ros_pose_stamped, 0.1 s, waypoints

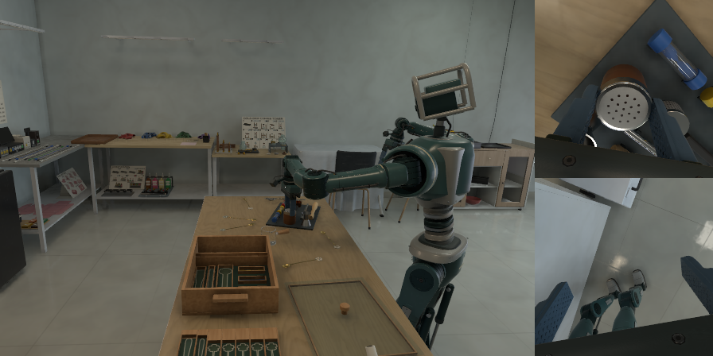R 372 -376 1164, 21 11 -97, -19 -97 -15, 110. L 507 265 1032, 0 0 -100, 84 -54 0, 51. Base. Camera -415 1499 1577, 63 -74 -25, -76 -65 2
right_pose: {position: {x: 0.3720, y: -0.3763, z: 1.1636}, orientation: {x: -0.988, y: 0.100, z: -0.100, w: 0.066}}
right_gripper: {position: 0.1100}
left_pose: {position: {x: 0.5069, y: 0.2650, z: 1.0321}, orientation: {x: 0.877, y: 0.481, z: 0.000, w: 0.001}}
left_gripper: {position: 0.0514}
base: {forward: 0.0000, left: 0.0000, turn_left: 0.000}

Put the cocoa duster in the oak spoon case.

right_pose: {position: {x: 0.3720, y: -0.3764, z: 1.1630}, orientation: {x: -0.987, y: 0.101, z: -0.103, w: 0.064}}
left_pose: {position: {x: 0.5070, y: 0.2649, z: 1.0718}, orientation: {x: 0.877, y: 0.481, z: 0.000, w: 0.001}}
left_gripper: {position: 0.0430}
base: {forward: -0.0006, left: 0.0002, turn_left: 0.000}
